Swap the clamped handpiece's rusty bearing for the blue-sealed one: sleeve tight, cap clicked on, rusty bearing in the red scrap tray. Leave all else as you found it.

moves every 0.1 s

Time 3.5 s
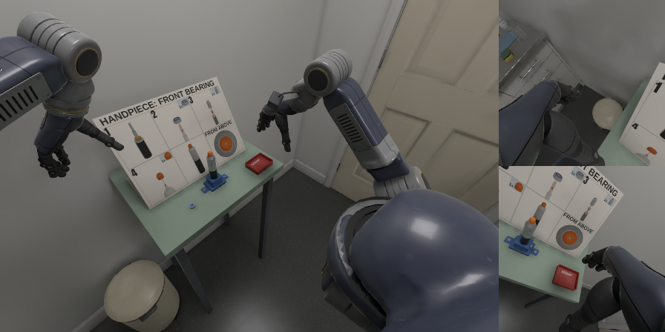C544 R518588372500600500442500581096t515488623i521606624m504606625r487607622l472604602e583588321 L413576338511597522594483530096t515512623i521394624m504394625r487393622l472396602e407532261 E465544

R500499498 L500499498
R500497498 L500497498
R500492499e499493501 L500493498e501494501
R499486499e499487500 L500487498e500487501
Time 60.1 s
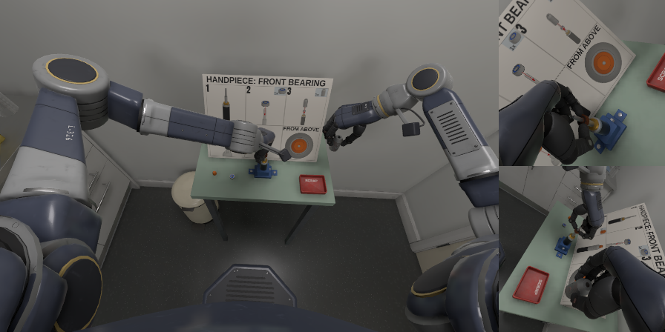C558 R565623346500600500402500522019t515531624i522564625m504565625r488560622l473561609e613590273 L513645349500600500453500412006t518469606i518440608m506457572r490460563l479461557e429558319 E503558

Lm500500497r500500497l501500498
Lt500496498m500500497l501499498
Lm500500497r500500497l500499498
L499499499m500500497r500500497l500500498
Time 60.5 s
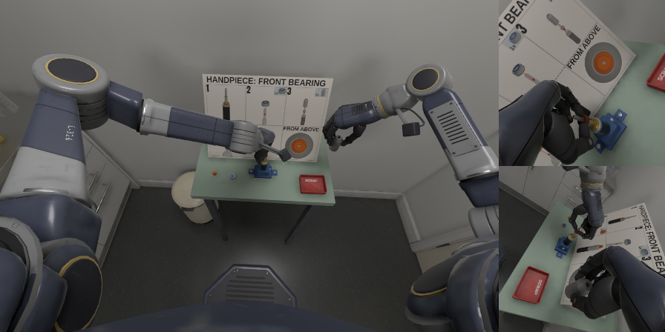C558 R565623346500600500402500522019t515531624i522564625m504565625r488560622l473561609e613590273 L513645349500600500453500412005t518468606i518439608m506457568r490460560l479460555e429558319 E503558

L499493499
L500486499m500500497r500499497l500499498
L499483499
L499482499
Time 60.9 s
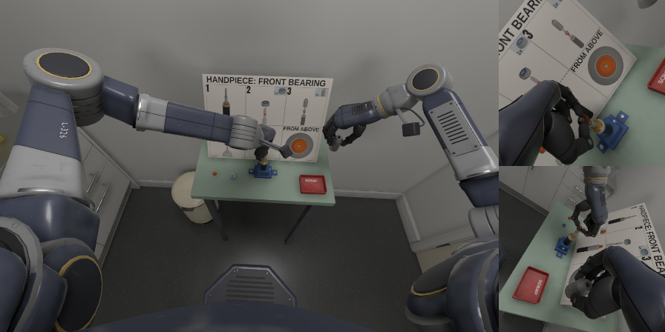C558 R565623346500600500402500522019t515531624i522564625m504565625r488560622l473561609e613590273 L513640349500600500453500412005t518468606i518440608m506457565r490459557l479459552e428555319 E503558

L500480499t500497498m500499498r499499499l500499499e499486499
L502481498e502485500
L512493495500503500500e511495503
L524508491500507500500m500499499r500498499e520507505
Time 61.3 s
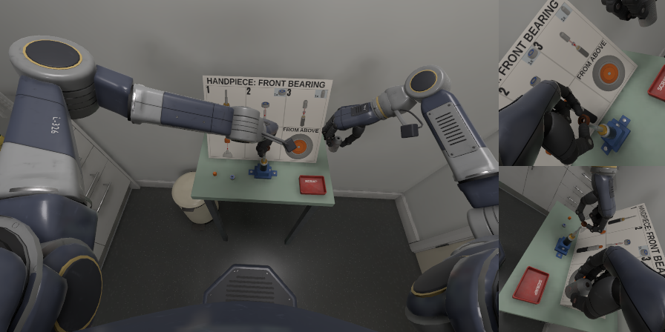C558 R565624346500600500402500522019t515531624i522564625m504565625r488560622l473561609e613591273 L515635348500600500452500413006t518468607i518440608m506456563r490458556l478458551e430552319 E503558

L532520489500510500500e526517506
L537524488500511500500e531521506
Re498498502 L538526488501511500500e534521504
L538527487501511499500e534523501
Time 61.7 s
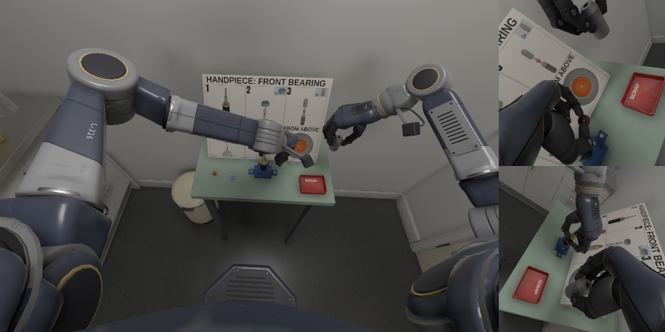C558 R565623346500600500402500522019t515531624i522564625m504565625r488560622l473561609e613591273 L531644343499600500438499421006t518468607i518440608m506455562r490457556l478458551e443559321 E503558

L537527487500510499500e536520499
L536527487500510500500
L536526487501511500500
L535523489501510499500
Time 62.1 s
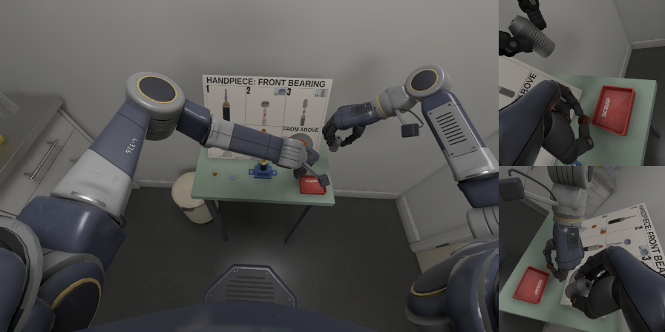C558 R565623346500600500402500522019t515531624i522564625m504565625r488560622l473561609e613591273 L548657338499600500426499433006t518468607i518440608m506455562r490457556l478458551e459568320 E503558

L527520490500508499500e528514492
L519513493500505499500
L509506496501503499500
Rt501513497i499490497
